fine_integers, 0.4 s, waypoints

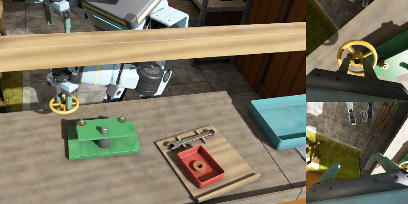R 348 -112 1124, 0 0 -100, 0 100 0, 110. L 553 156 977, 1 -1 -100, -11 99 -1, 36. Base. Camera 1189 995 1848, -64 -44 -63, -62 78 10
34754,-11243,112394,2,-31382,-48,11000,55335,15612,97657,-1702,31264,-135,3576,0,0,0

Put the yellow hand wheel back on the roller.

34729,-11180,112409,3,-31382,-29,11000,53882,30888,102926,-1833,31243,-42,0,12,-7,-5
